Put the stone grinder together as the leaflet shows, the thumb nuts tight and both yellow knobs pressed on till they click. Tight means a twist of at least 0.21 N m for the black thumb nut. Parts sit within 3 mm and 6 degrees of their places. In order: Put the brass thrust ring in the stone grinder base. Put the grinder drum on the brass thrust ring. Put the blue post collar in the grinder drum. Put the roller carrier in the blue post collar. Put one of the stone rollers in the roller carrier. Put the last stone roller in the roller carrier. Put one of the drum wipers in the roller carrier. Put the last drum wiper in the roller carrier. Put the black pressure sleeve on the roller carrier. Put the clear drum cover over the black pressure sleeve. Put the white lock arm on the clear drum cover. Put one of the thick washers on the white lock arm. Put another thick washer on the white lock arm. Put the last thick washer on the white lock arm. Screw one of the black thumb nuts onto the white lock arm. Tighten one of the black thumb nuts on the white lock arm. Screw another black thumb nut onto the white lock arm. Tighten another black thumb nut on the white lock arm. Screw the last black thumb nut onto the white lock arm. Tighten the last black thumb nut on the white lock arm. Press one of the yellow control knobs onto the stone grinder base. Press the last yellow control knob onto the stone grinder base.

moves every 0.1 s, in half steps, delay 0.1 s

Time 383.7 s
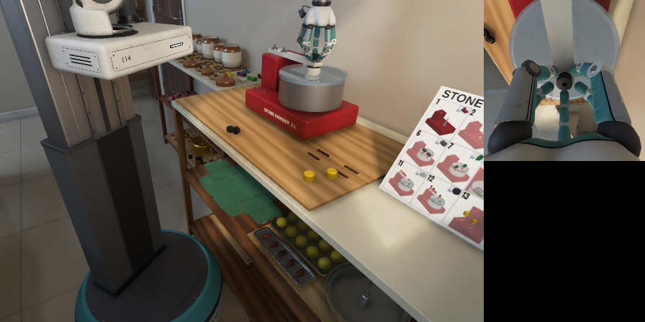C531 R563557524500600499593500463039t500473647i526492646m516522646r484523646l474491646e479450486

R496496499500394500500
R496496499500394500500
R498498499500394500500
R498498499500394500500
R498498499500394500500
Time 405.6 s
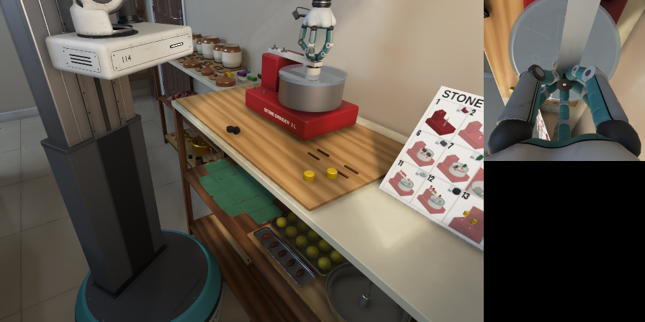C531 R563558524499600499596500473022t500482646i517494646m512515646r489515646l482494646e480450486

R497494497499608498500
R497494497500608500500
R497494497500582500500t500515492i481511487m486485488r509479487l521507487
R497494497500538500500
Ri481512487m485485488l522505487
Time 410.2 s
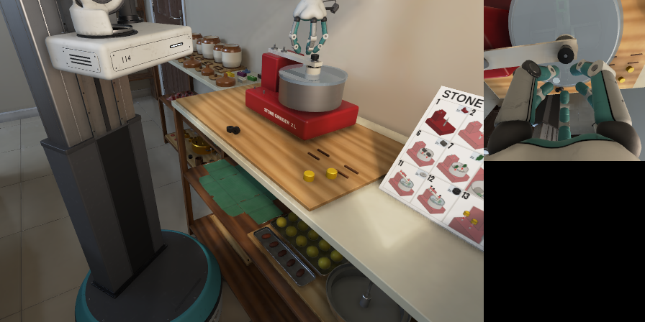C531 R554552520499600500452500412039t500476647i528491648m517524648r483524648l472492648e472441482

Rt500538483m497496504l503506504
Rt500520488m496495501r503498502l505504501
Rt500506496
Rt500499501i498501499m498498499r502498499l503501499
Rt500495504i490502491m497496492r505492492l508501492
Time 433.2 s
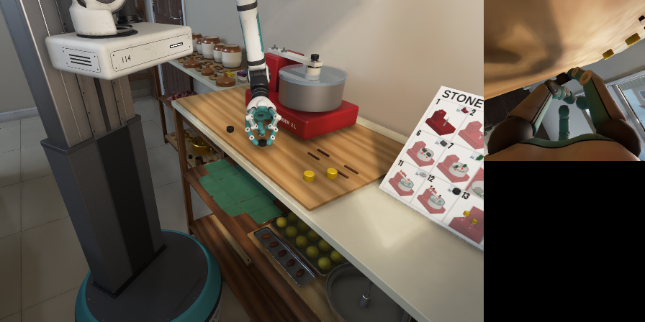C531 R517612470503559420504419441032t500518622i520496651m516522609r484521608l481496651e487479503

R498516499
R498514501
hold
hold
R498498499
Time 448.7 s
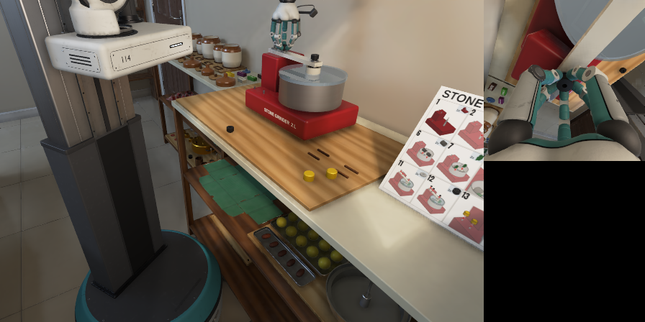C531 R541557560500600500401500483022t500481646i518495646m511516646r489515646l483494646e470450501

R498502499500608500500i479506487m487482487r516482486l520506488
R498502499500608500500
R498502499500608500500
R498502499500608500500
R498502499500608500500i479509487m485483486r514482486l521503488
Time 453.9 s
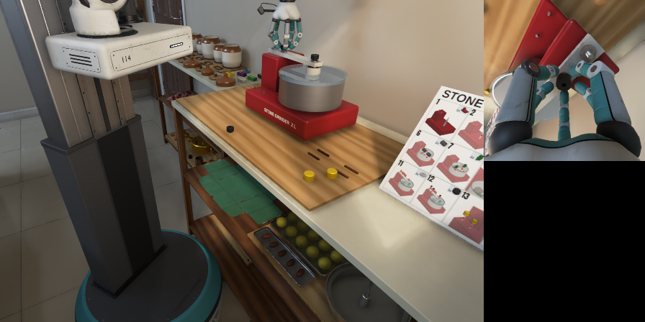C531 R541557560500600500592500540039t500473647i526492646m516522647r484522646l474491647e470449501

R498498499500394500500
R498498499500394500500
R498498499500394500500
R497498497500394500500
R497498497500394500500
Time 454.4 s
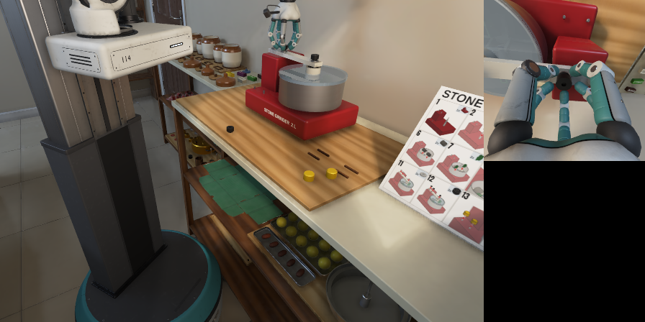C531 R541557560500600500517500599039t500473647i526492646m516522647r484522646l474491647e470450501

R498498499500392500500
R498498499500392500500
R498498499500394500500
R498498499500394500500
R498498499500394500500
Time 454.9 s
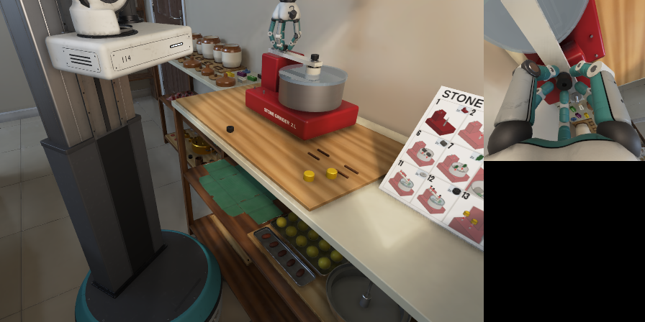C531 R541557560499600500427500568039t500473647i526492646m516522647r484522646l474491647e470450501

R498498499500394500500
R498498499500394500500
R498498499502394499500
R498496499502406499500
R498496499500446500500
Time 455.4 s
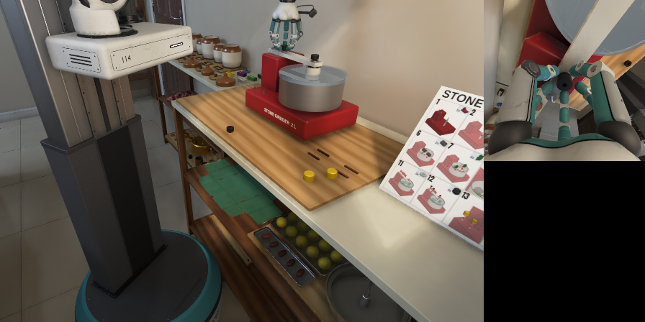C531 R541557560500600500403499476039t500473647i526492646m516522647r484522646l474491647e470450501

R498498499500482500500
hold
hold
Rt500503500i498500500m498498500r501499500l503501500
Rt500506500i495501500m496495500r503496500l506502500
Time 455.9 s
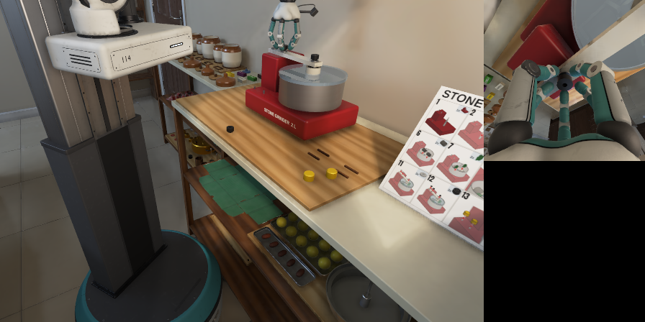C531 R541557560500600500412499453039t500473647i526492646m516522647r484522646l474491647e470450501

Rt500509500i492503500m494493500r505493500l509503500
Rt500505500i493502500m496495500r506492500l505502500
Rt500505500i495502500m496495500r503496500l506502500
Rt500502499i498500499m498497498r501499499l502501499
Rt500508496i490503494m493490493r506492494l511504494
Rt500514492i482506489m488483488r511485489l518506488
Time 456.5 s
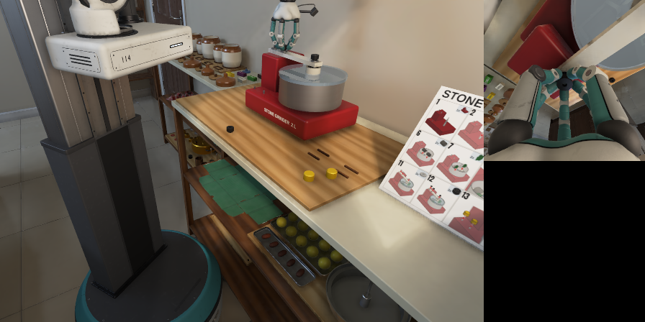C531 R541557560500600500412500453025t500480647i520494647m512517648r488517647l481494648e470450501

R498498499500514500500t500517490i479507486m485480485r514482486l522507485
R498496499500554500500t500516491i479507487r513483487l521507487
R498496499500588500500r513483488
R498496499499604498500
R496496499499606498500i479506488
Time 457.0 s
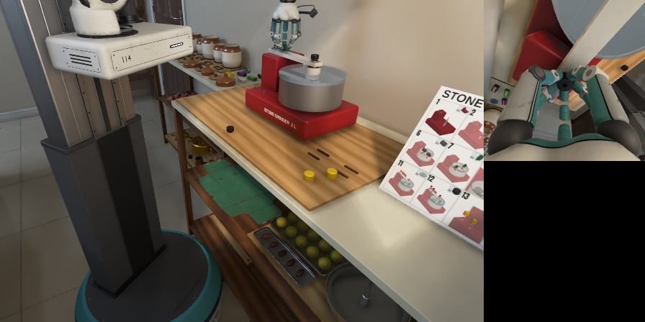C531 R541557560499600500401499487022t500482646i518495646m512516647r489515646l483494646e470450501

R496496499500606500500
R498496499500608500500
R498496499500608500500
R496496499500606500500
R496496499500606500500
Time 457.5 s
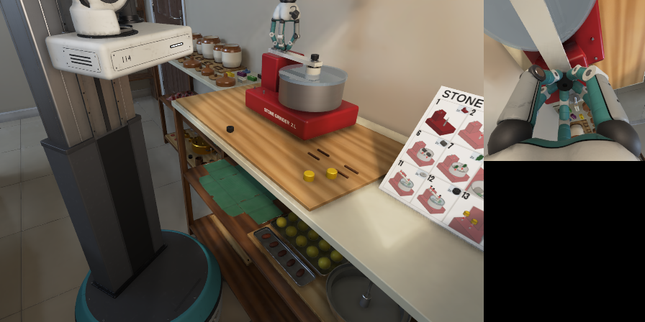C531 R541557560499600500435500576022t500482646i518494646m512515647r489515646l483494646e470450501

R496496499500608500500
R496496499500608500500
R496496499500606500500
R496496501499606498500
R498496501499606498500
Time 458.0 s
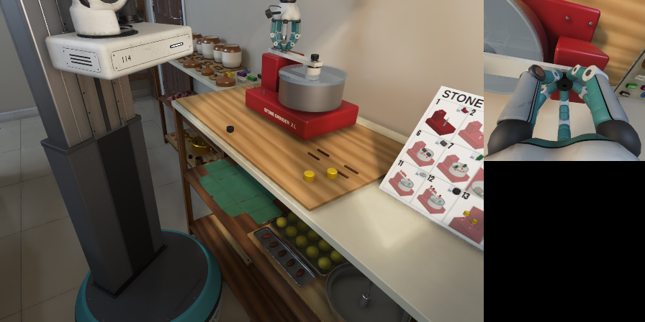C531 R541557560499600500528500596022t500482646i518494646m512515647r488515646l483494646e470450501

R498496501502606499500
R498496501502608499500i479506487m485482486r514485488l521506487
R498494501500608500500
R498494501500606500500
R498496501500606500500
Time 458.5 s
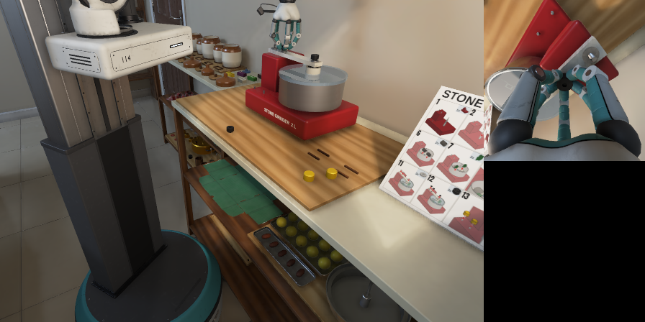C531 R541557560500600500596500528022t500482646i518494646m511515647r489515646l483494646e470450501

R498494501499608498500
R498494501499608498500
R498494501501606498500
R498494501502606499500
R498494499500606500500
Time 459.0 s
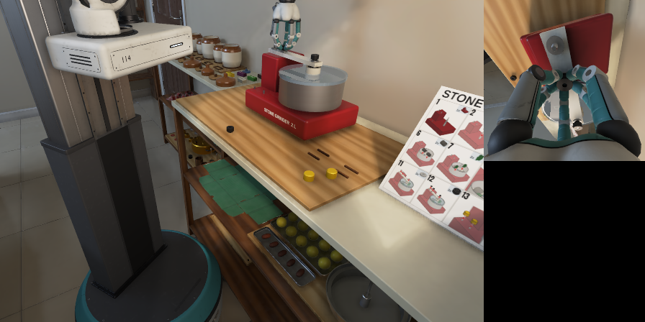C531 R540557560500600500576500435022t500482646i518494646m511515647r489515646l483494646e469449501

R499494498500608500500
R498494499500608500500
R498494499500606500500
R498494499499606498500
R498494499499604498500
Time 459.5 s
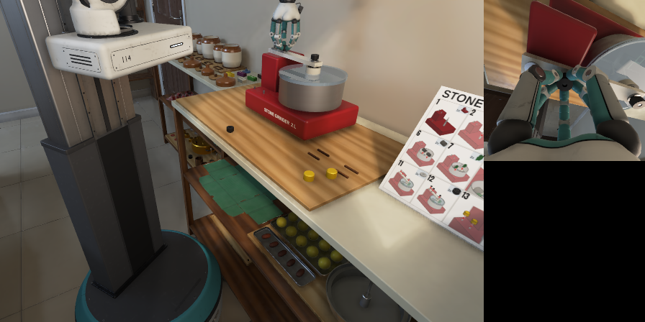C531 R541558560500600500487500401022t500482646i518494646m512515647r489515646l483494646e470450501

R498494499500572500500
hold
R498494499500506500500
hold
hold
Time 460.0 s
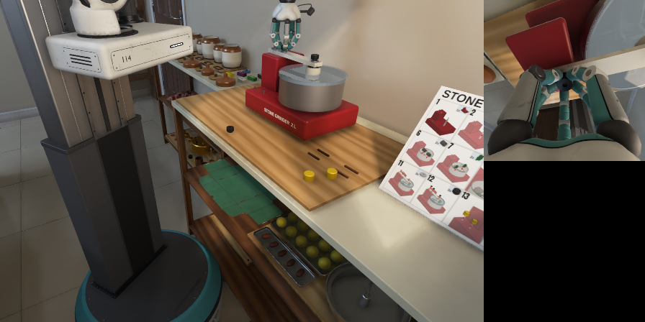C531 R541558560500600499439499421022t500482646i518494646m512515647r489515646l483494646e470450501

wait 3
R498490499
hold
hold
R497492497t500510495i487504493m490488492r509491494l513504493
Rt500502499i498501499m498498499r502498499l502501499
R498494499500498500500t500499500i501500500m500501500r500501500l499500500
hold
Rt500500499i500500499m500500499r500500499l500500499
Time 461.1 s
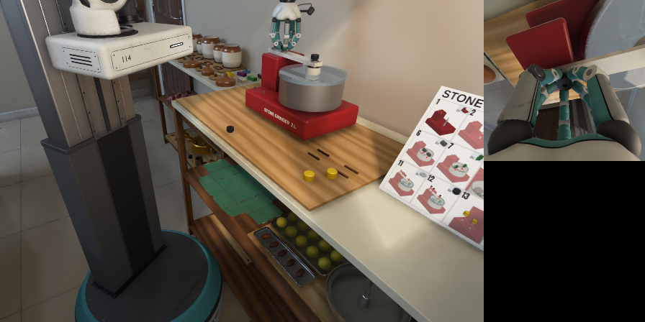C531 R541557560500600499440499420026t500480647i520494647m512517648r487517647l481494647e470450501

R497498497500492500500t500499499i501499499m501500499r500500499l500500499
R497498497500456500500t500496499i504498499m502503499r498503499l497499499
R498498499500416500500t500493500i506498500m504505500r496506500l493498500
R498498499500396500500l492498500
R496498499500394500500i503499501m502503500r498503501l495499501
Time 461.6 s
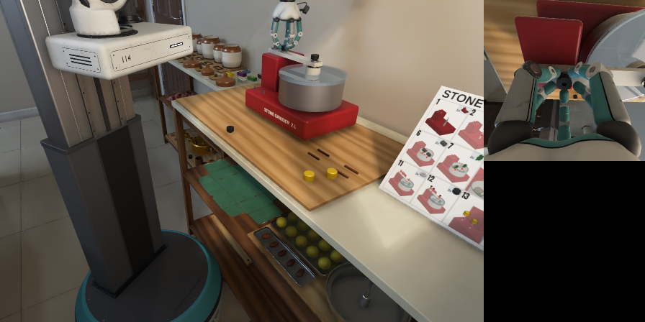C531 R541557560500600499478499402035t500474646i524492646m515520647r485521646l477492646e470450501

R498498499500394500500l499500501
R498498499500394500500
R497498497500394500500l501500500
R497498497500394500500
R498498499500394500500
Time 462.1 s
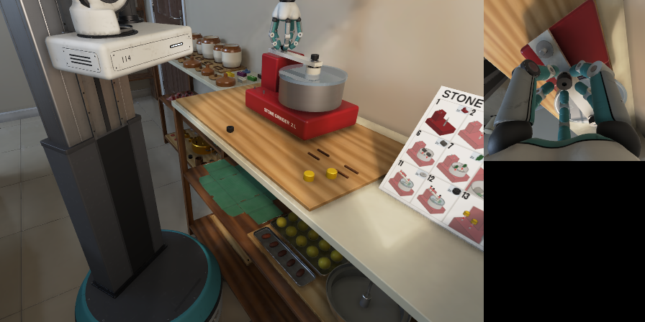C531 R541557560501600500569499428040t500472646i526492646m516522646r483523647l474492647e469449501

R498498499500394500500
R498498499501392502500
R498498499501392502500
R498498499500394500500
R498498499502394499500
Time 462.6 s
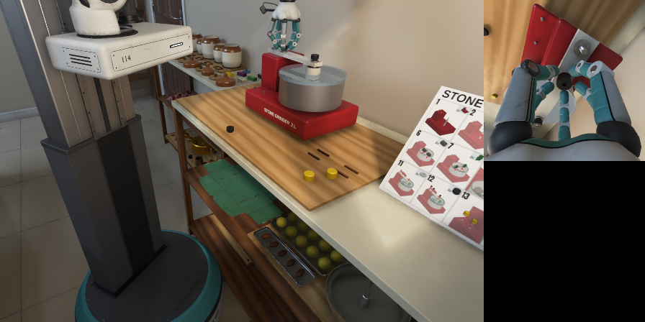C531 R541557560500600500598500519040t500472646i526492646m516522646r483523647l474491647e470449501

R498498499500394500500
R498498499500394500500
R498498499500394500500
R498498499500394500500
R498498499500394500500
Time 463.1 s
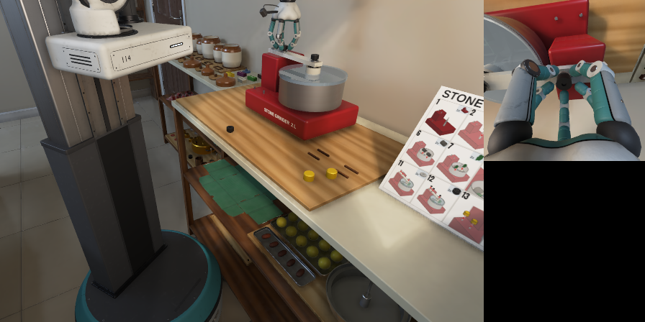C531 R541557560500600500538500593040t500472646i526492646m516522646r483523647l474491647e470449501

R498498499500394500500
R498498499500394500500
R498498499500394500500
R498496499500394500500
R498496499502394499500
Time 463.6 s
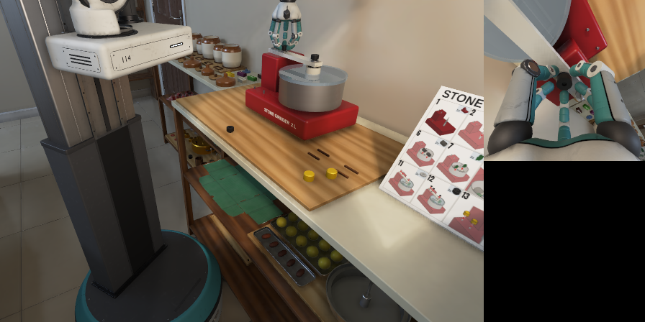C531 R541557560499600500443500582040t500472646i526492646m516522646r483523647l474491647e470450501

R498498499502394499500
R497498497500394500500
R498498499499392498500
R498498499500392500500
R498498499500394500500
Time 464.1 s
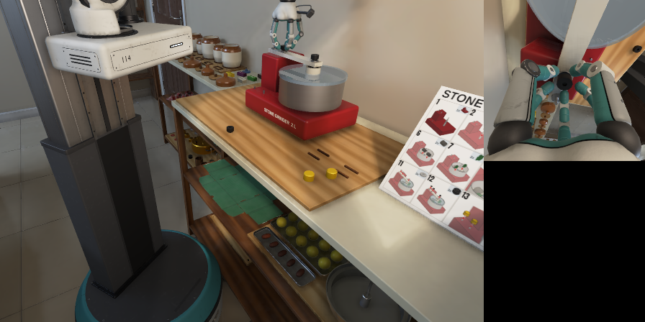C531 R541557560500600500400500497040t500472646i526492646m516522646r483523647l474491647e470450501

R498498499500422500500
R498496499500464500500
hold
R498498499
hold
hold
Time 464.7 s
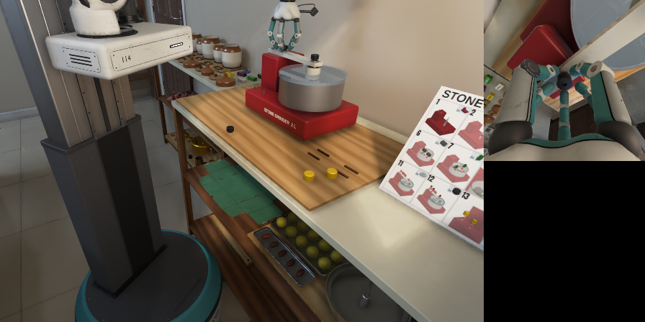C531 R541557560500600499412499453040t500472646i526492646m516522646r483523647l474491647e470450501

hold
R498502499
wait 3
Rt500501500i498501500m499499500r501498500l502501500
Rt500505500i495502500m497496500r504495500l506502500
Rt500508500i492503500m495493500r505493500l509503500
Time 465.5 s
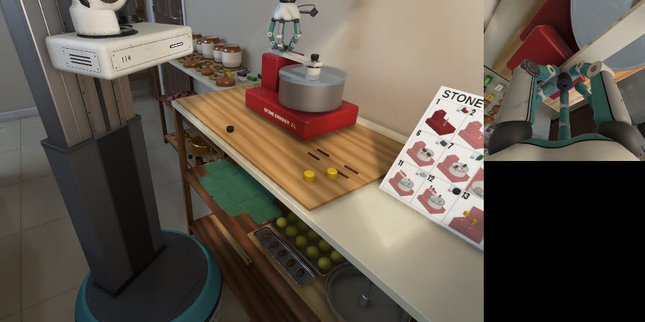C531 R541557560500600499412499453039t500472646i526492646m516522646r484522647l474492647e470450502

Rt500510500i495501500m494492500r503496500l506502500
Rt500504501i495501500m497496500r504495500l506502500
Rt500501500i499500499m499499499r501499499l502501499
Rt500506496i490503495m494492494r506491494l511503494
Rt500512493i482506490m489485490r511485490l518506489
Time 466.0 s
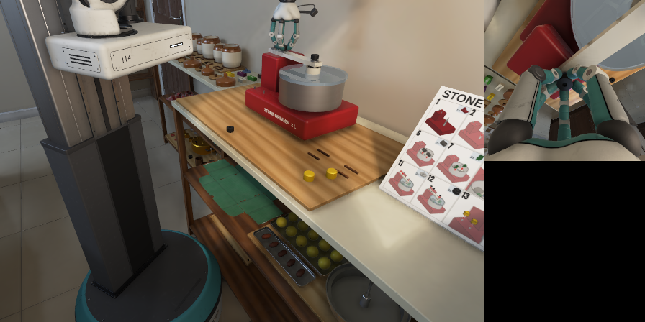C531 R541557560500600499412499453025t500480647i520494647m512517647r488517647l481494648e470450502

R498498499502510499500t500515491i478507486m486481486r514481486l523508485
R498496499502548499500r513482487
R498496499500586500500
R498496499500604500500i479507487l521507486
R497496497500606500500
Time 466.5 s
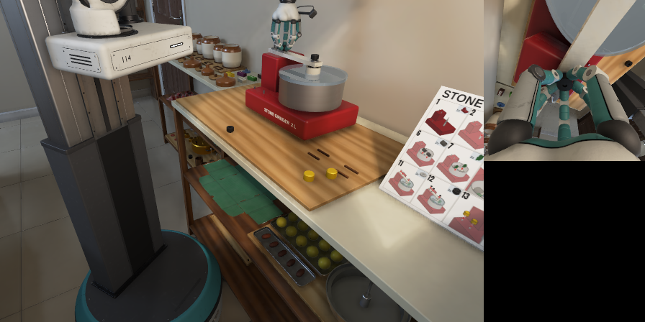C531 R541558560499600500400499495022t500482646i519494646m512515646r489515646l483495646e470450501

R497496497500606500500
R496496499500608500500
R496496499500608500500
R496496499500606500500
R496496499498606501500
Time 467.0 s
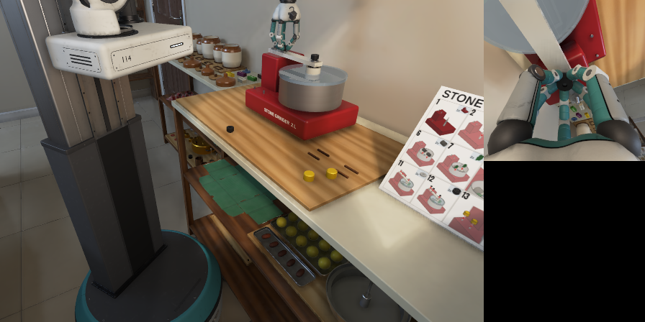C531 R541558560499600500442499581022t500482646i519494646m512515646r489515646l483495646e470450501

R496496499500606500500
R496496499500608500500
R496496499500608500500
R496496499500606500500
R496494501500606500500
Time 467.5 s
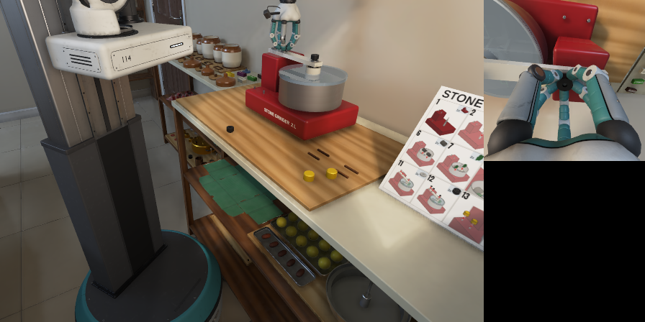C531 R541558560500600500536500593022t500482646i519494646m512515646r489515646l483494646e470450501

R496494501500606500500i479506487m486483487r513484488l521506487
R496496501500608500500
R498494501500608500500
R498494501500606500500
R498494501499606498500
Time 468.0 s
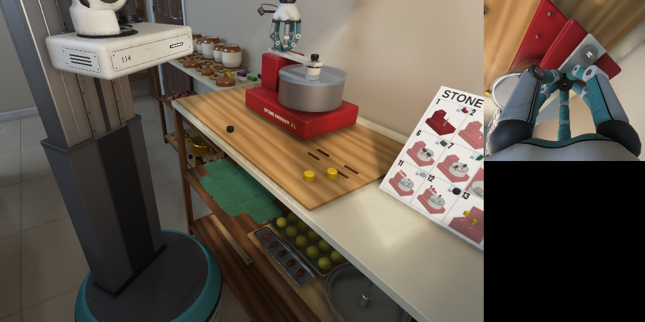C531 R541558560500600500598500520022t500482646i518494646m512515646r489515646l483494646e470450501

R498494501501606498500
R498494501502608499500
R498494501500608500500
R498494501500606500500
R498494501499606498500
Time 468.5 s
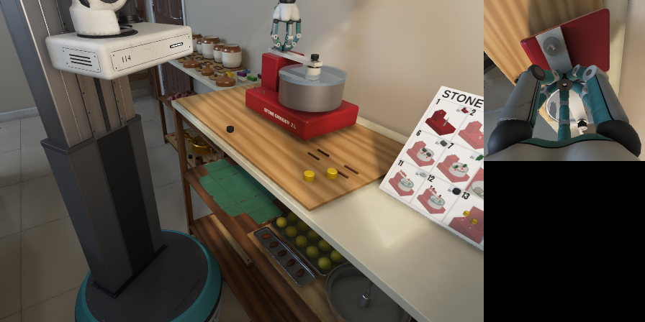C531 R540558560500600500570500429022t500482646i518494646m512515646r489515646l483494646e470450501

R498494501499608498500
R498494499502608499500
R499494498502606499500
R499494498500606500500
R498494499499606498500
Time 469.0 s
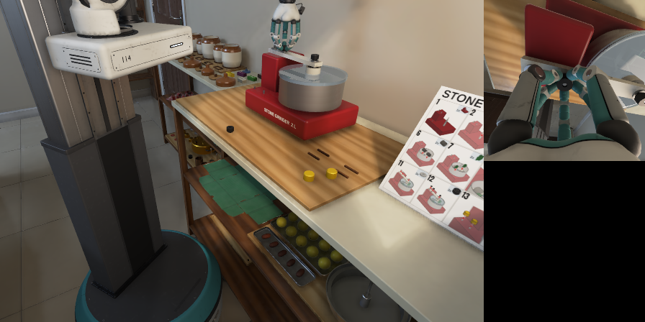C531 R541558560500600500479500402022t500482646i518494646m512515646r489515646l483494646e470450501

R498494499499576498500
R498494499500532500500
hold
hold
hold
hold
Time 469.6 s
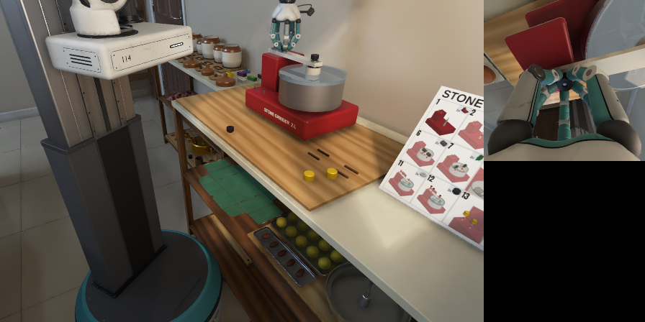C531 R541558560500600499439500420022t500482646i519494646m512515646r489515646l483494646e470450501

R498492499
R497490497
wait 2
R498492499t500510495i486504492m490489492r509489493l514504492
Rt500502499i496501499m498497499r502497499l504501499
Rt500499500i501500500m501500500r500501500l499500500
R498494499
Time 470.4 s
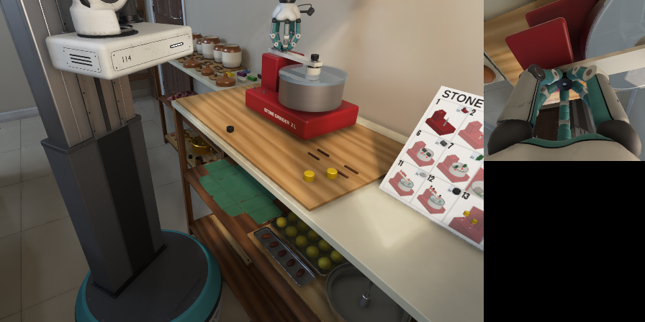C531 R541558560500600500440500420024t500480646i519494647m512516647r488516647l482494647e470450501

R498496499500498500500t500500499i500500499m500500499r500500499l500500499
R497498497500490500500t500499499i501500499m500501499r500500499l500500499
R497498497500456500500t500496499i503499499m502503499r498502499l497499499
R498498499500418500500t500493500i506498500m503505500r496505499l492498499
R498500499500398500500t500495501i505498501r497505501l492498500
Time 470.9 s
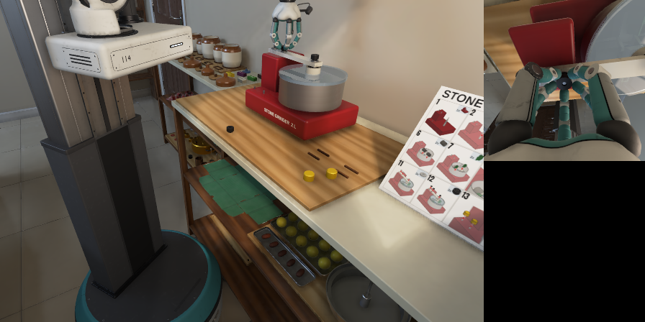C531 R541557560500600500459500409030t500477645i522493646m514518646r487518646l479493646e470449501

R498500499500394500500t500497501r498503501l495499500
R498498499500392500500l499500501
R498498499500392500500
R497498497500394500500
R497498497500394500500
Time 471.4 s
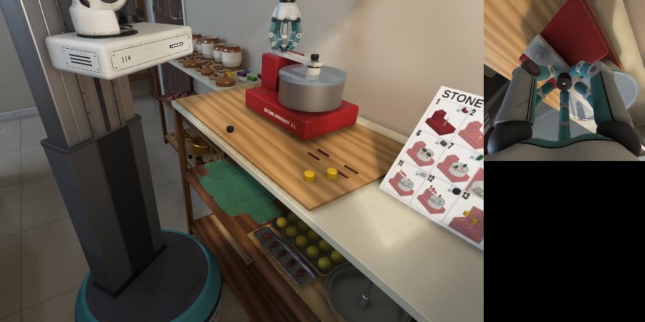C531 R541557560500600500554500416038t500473646i526492647m516522646r484522647l473492647e470450501

R498498499500394500500
R498498499500394500500
R498498499500394500500
R498496499500394500500
R498496499500394500500
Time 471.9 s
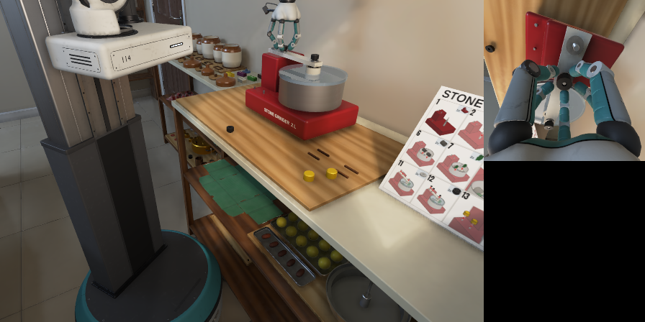C531 R541557560500600500600500499038t500473646i526492647m516522646r484522647l474492647e470449501

R498498499500394500500
R498498499500394500500
R498498499500394500500
R498498499500394500500
R498498499500394500500
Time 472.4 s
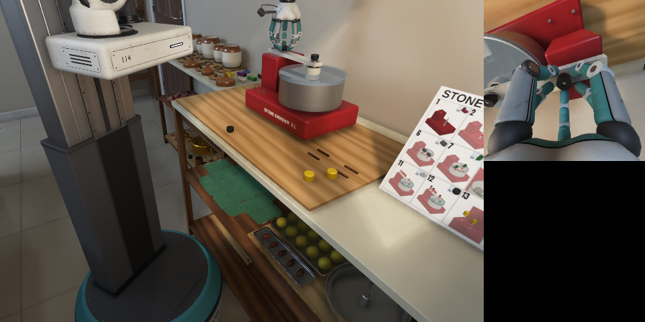C531 R541557560500600500556500583038t500473646i526492647m516522646r484522647l474492647e470449501

R498498499500394500500
R498498499500394500500
R498498499500394500500
R498498499500394500500
R498498499500394500500
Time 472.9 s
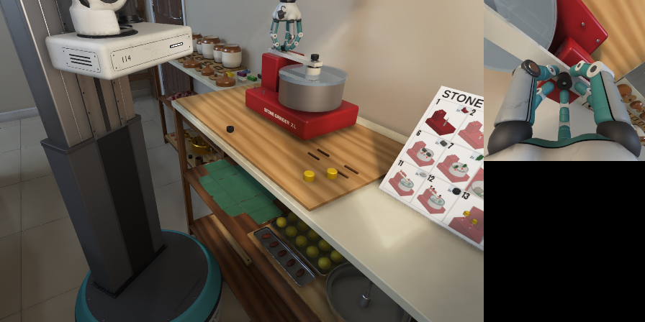C531 R541557560499600500461500592038t500473646i526492647m516522646r484522647l474492647e470450501

R498498499500394500500
R498498499500392500500
R498496499500392500500
R498496499500394500500
R498498499502394499500
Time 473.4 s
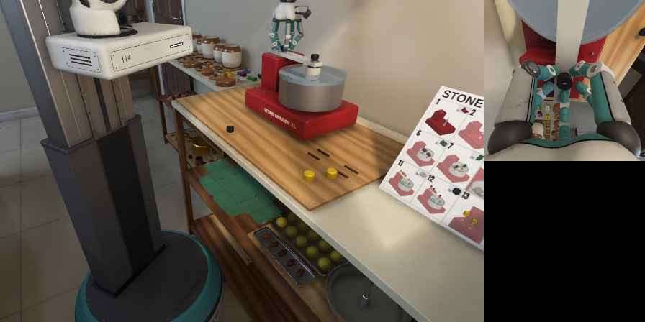C531 R541557560499600499401499517038t500473646i526492647m516522646r484522647l474492647e470450501

R498498499502394499500
R497498497500422500500
R497498497499464498500
R498498499
hold
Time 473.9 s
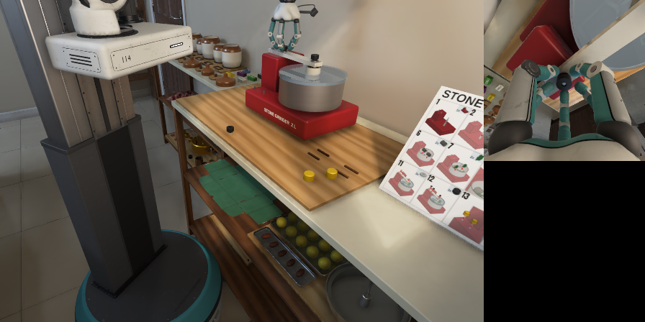C531 R541557560500600499412500453038t500473646i526492647m516522646r484522647l474492647e470450501

hold
hold
hold
R498502499
hold
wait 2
